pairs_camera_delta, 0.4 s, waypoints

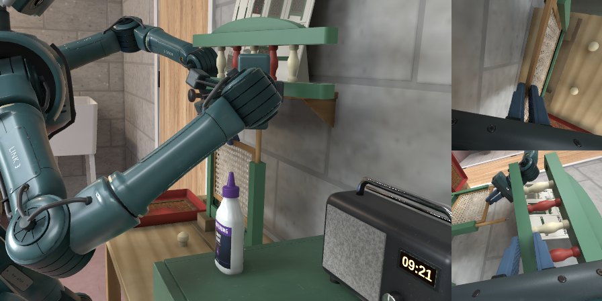R 51 -111 748, 9 -21 97, 1 -98 -21, 22. L 17 -30 1094, 35 88 32, -86 43 -27, 8. Base. Camera 499, 3 -98 -20

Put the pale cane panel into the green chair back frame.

R: position x=+0 y=-1 z=+0 rotation rx=+0.3 ry=+0.0 rz=+0.0 grip=-21 | L: position x=-1 y=+31 z=+7 rotation rx=-0.4 ry=+0.0 rz=+0.9 grip=-8 | base forward=+0 left=+0 turn_left=+0.0
